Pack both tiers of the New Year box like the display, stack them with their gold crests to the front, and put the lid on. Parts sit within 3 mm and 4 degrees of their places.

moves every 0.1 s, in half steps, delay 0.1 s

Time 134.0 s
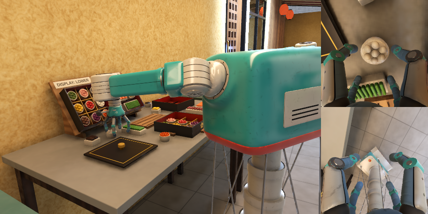C514 R612577556500600499554499416079t500453623i547500623m500546623r454500623e683514558 L442597523500600500400500506088t500551623i551500623m500449623r449500623e450533452

hold
Lt500491499i487500498m500514498r514500498
Lt500479494i470500491m500530491r530500491
Lt500470489i458500482m500539482r539500482
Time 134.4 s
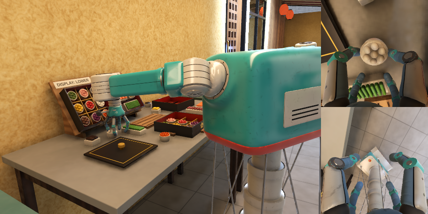C514 R612577556500600499554499416079t500453623i547500623m500546623r454500623e683514558 L442597523500600500400500506063t500540623i541500623m500464622r464500622e450533452

L500492500t500477492i467500488m500524490r524500490
L500484500t500485496i477500494m500498502r498500502
L502470498t500491498i484500497m500480510r480500510
L507452497t500495500i489500499m500477510r477500510
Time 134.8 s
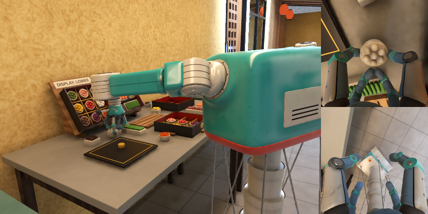C514 R612577556500600499554499416079t500453623i547500623m500546623r454500623e683514558 L442595523500600500400500506037t500538622i541500623m500488615r488500614e450532452

L521436496502502500500t500497500i493500499m500482505r482500505
L544430497500506500500t500498500i496500500m500487503r488500503
L560442494500508500500t500498500i498500500m500491501r491500501
L564464495500508500500t500499500i499500500m500493501r493500501
